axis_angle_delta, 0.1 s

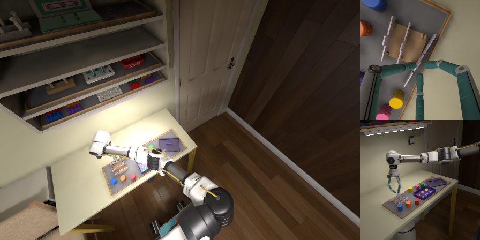R 670 124 67, 0 0 -100, 100 -9 0, 18, tips 0 -15 200, 14 8 200, -14 8 199. Camera 51 -42 1112, 51 -33 -80, -54 -84 0

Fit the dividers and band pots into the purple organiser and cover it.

position: -0.1 0.0 -1.7; gripper: 1.2; thumb: 0.0 0.4 0.0; index: -0.4 -0.2 0.0; middle: 0.3 -0.1 0.0
